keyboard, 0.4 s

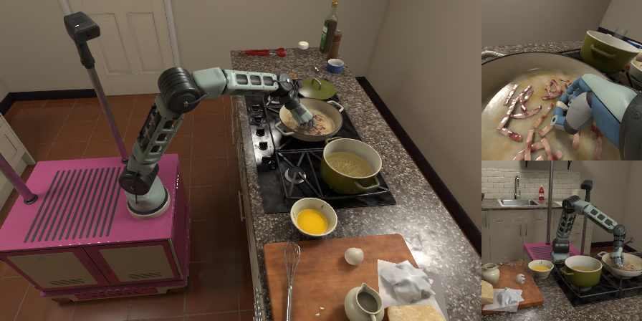R 288 780 984, 36 90 24, 55 0 -84, 5, tips 15 26 90, 15 50 92, 5 36 58, -8 34 51, -18 34 46. Camera 825, 0 71 70, 100 0 0

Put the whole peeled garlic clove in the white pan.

> f1 s1 x3
